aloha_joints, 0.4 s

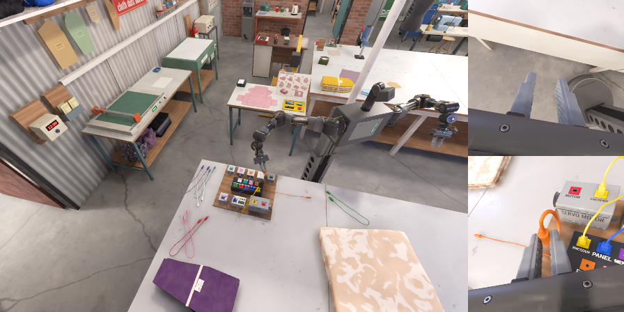R joints 102 139 -107 83 -50 38 44, 112 -744 1121, 80 7 -60, 3 -100 -9, 12. L joints 100 107 -74 127 -79 18 86, 335 523 1268, 46 -27 -85, -50 -87 0, 27. Torso joints 937. Base. Camera 975 -1214 2391, -64 17 -75, 26 96 -1
[1.742, 1.868, -1.296, 2.221, -1.387, 0.306, 1.503, 0.24, 1.779, 2.430, -1.869, 1.440, -0.878, 0.667, 0.761, 0.11, 0.937, 0.000, 0.000, 0.000]

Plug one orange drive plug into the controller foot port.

[1.742, 1.869, -1.296, 2.220, -1.387, 0.306, 1.502, 0.24, 1.931, 2.359, -2.108, 1.193, -0.756, 0.565, 0.651, 0.00, 0.937, 0.000, 0.000, 0.000]
